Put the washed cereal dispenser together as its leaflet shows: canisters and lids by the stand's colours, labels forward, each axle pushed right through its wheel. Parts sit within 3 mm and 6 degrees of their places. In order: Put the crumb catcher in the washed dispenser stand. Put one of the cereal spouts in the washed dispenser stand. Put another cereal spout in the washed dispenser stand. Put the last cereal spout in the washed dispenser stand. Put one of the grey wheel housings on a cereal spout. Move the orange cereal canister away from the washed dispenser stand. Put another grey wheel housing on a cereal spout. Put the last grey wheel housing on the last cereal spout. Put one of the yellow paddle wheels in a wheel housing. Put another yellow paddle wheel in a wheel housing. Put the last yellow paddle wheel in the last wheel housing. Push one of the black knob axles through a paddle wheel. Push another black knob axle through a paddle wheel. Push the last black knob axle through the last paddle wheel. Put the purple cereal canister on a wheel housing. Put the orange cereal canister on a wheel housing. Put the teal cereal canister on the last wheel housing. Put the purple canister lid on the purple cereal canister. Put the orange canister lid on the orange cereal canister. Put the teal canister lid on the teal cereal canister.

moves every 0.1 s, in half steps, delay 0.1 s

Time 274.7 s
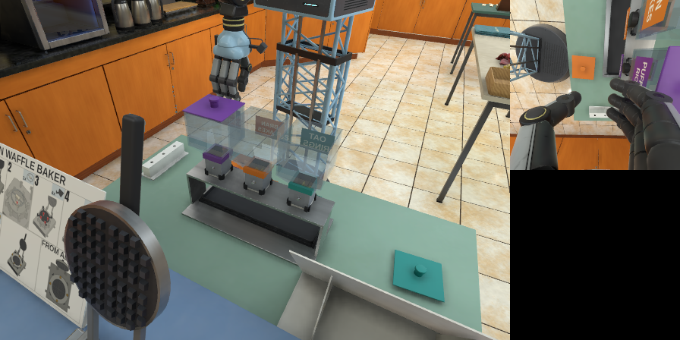C538 R487596476500600500450500413048t500463676i530534678m500534678r470534678e508413501

R520620542
R516616537500502500500
R512614530500502500500
R511614526
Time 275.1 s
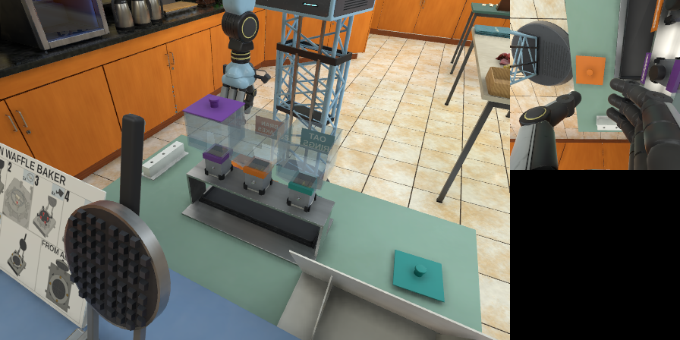C538 R491620485500600501448501415048t500463676i530534678m500534678r470534678e492433489

R508616523
R508616521498502499500e431626473
R505612517e437624482
R501600512498502501500e453610486
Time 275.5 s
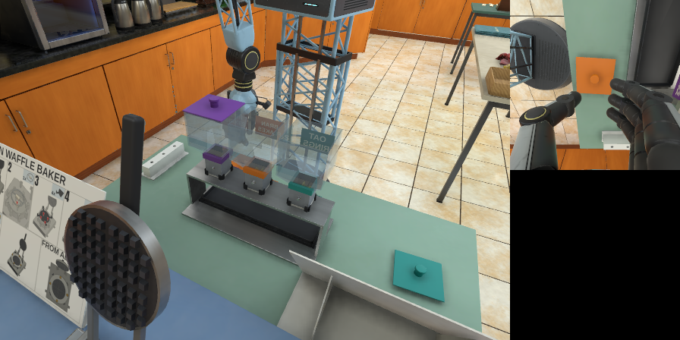C538 R493647490501600501447501415048t500463676i530534678m500534678r470534678e476464480

R500580508e468588490
R501552504e480558495
R501528502
R500514500
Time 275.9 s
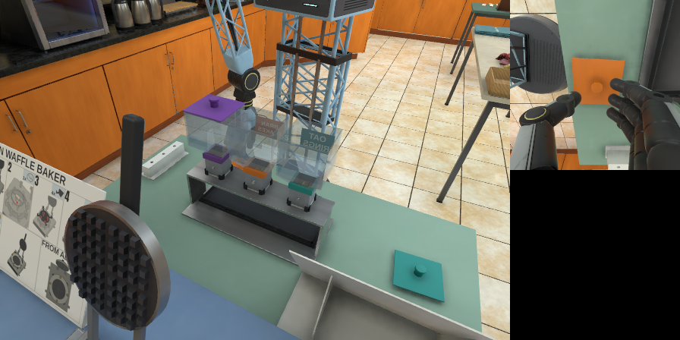C538 R493659491500600500446500416048t500463676i530534678m500534678r470534678e472476478

R500508500
hold
hold
hold
R501516498
